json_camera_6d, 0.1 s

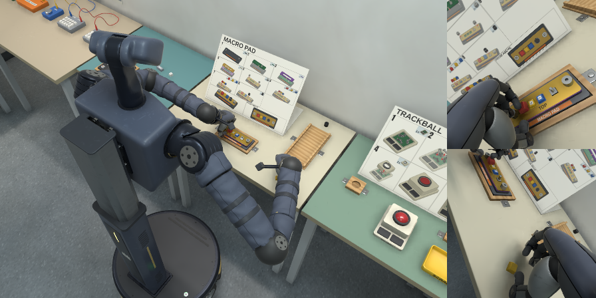R 216 99 1461, 1 62 79, 4 -78 62, 17, tips 17 25 106, 17 69 108, 7 44 74, -10 40 66, -22 39 59. L 15 -74 1594, 2 62 79, -59 64 -49, 10, tips 18 -28 107, 18 -64 106, 7 -43 74, -10 -41 64, -21 -39 59. Base. Camera 1236, -1 -62 -78
{"right": {"position": [0.216, 0.099, 1.461], "rotation": [-0.999, -0.025, 0.036, 0.042, -0.785, 0.618], "gripper": 0.017, "thumb": [0.017, 0.025, 0.106], "index": [0.017, 0.069, 0.108], "middle": [0.007, 0.044, 0.074], "ring": [-0.010, 0.040, 0.066], "little": [-0.022, 0.039, 0.059]}, "left": {"position": [0.015, -0.074, 1.594], "rotation": [0.809, 0.452, -0.375, -0.587, 0.645, -0.490], "gripper": 0.010, "thumb": [0.018, -0.028, 0.107], "index": [0.018, -0.064, 0.106], "middle": [0.007, -0.043, 0.074], "ring": [-0.010, -0.041, 0.064], "little": [-0.021, -0.039, 0.059]}, "base": [0.000, 0.000, 0.000]}

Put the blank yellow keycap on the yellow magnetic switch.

{"right": {"position": [0.216, 0.099, 1.462], "rotation": [-0.999, -0.025, 0.036, 0.042, -0.785, 0.618], "gripper": 0.017, "thumb": [0.017, 0.024, 0.107], "index": [0.017, 0.070, 0.108], "middle": [0.007, 0.044, 0.074], "ring": [-0.010, 0.040, 0.065], "little": [-0.021, 0.039, 0.059]}, "left": {"position": [0.014, -0.067, 1.601], "rotation": [0.809, 0.455, -0.373, -0.588, 0.636, -0.499], "gripper": 0.012, "thumb": [0.018, -0.028, 0.107], "index": [0.018, -0.065, 0.108], "middle": [0.007, -0.043, 0.074], "ring": [-0.010, -0.041, 0.065], "little": [-0.021, -0.039, 0.059]}, "base": [0.000, 0.000, 0.000]}
